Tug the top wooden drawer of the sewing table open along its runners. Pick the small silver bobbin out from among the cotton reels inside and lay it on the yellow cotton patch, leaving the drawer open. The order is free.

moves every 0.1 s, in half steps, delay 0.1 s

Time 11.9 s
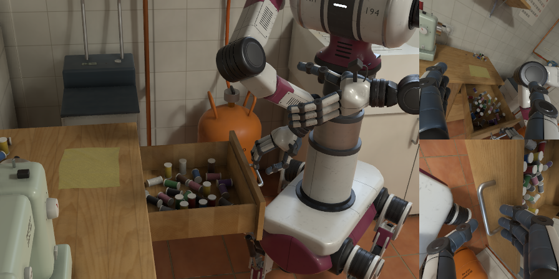C530 R549717587442581495419442494031t500474645i523525646m500523647r477526646e523624563 L553622511405513528522462590126t500576645i523426647m500426647r477426647e674570488

R486424493500498500500
R469428488502496500500
R442440473506494500500e454408497
R416454457512490499500
R399462445514486495500
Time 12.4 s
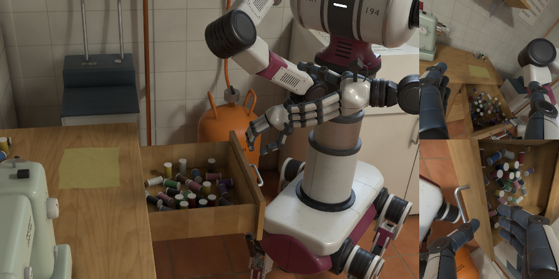C530 R537700582443582496419443487030t500476645i523522646m500523647r477523646e513603562 L553622511405513528522462590126t500576645i523426647m500426647r477426647e674570488

R391464442513484489500
R389464442509480481500
R391464444501474476500
R401466451491472478500
R418472460485472483500
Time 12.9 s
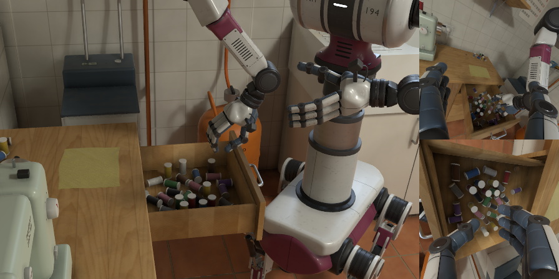C530 R512692568456589491416456470030t500476645i523522646m500523647r477523646e493578576 L553622511405513528522462590126t500576645i523426647m500426647r477426647e674570488

R438480471485478489500e448462581
R455486480486484495500
R475492489
R492496496496496500500
R500500500
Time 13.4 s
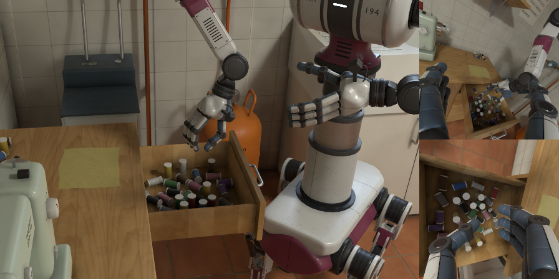C530 R500688562465590476418458462030t500476645i523522646m500523647r477523646e481568594 L553622511405514528522462590126t500576645i523426647m500426647r477426647e674570488

hold
hold
Rt500497501i500504502m500502501r500504501
Rt500485505i500519504m500514504r500519504
Rt500471505i500545501m500533504r500545501
Rt500458501i500567487m500543500r500566487
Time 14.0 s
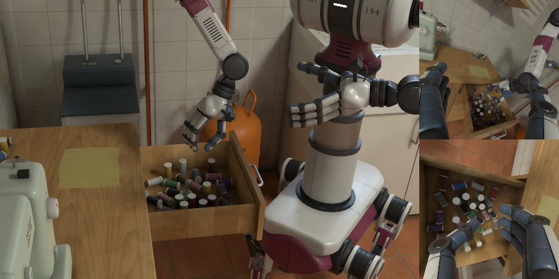C530 R500688562465590475418458462045t500469647i523534650m500531649r477534650e481569594 L553622511405514528522462590126t500576645i523426647m500426647r477426647e674570488

Rt500462497i500559480m500537496r500559480
hold
Rt500485495i500514489
Rt500492497i500506495r500505495
Rt500496498
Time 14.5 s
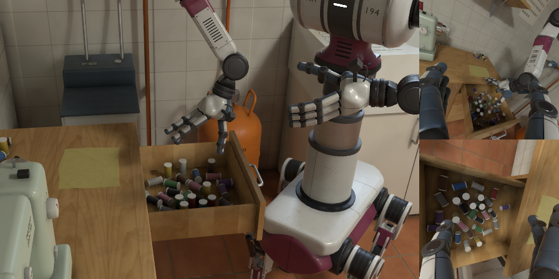C530 R500688562465590475418458462126t500428647i523599632m500573647r477599632e481569594 L553622511405514528522462590126t500576645i523426647m500426647r477426647e674570488

R500502498498502500500t500504499m500495499
R498506496496504498500t500505500m500495500
R496510494490506499500t500505500m500496500
R494514492486508499500t500504500m500496500
R494516492484512499500m500496500
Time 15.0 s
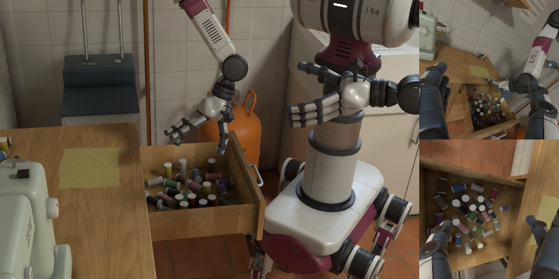C530 R500689561465590473417457465121t500430645i523603629m500569647r477598633e480571595 L553622511405514528522462590126t500576645i523426647m500426647r477426647e674570488

R494516492482512499500t500503500m500496500
R494516492482512499500t500503500m500496500
R494518492482512499500m500496500
R494518492484512499500t500503500m500496500
R494516492484512499500t500503500m500496500
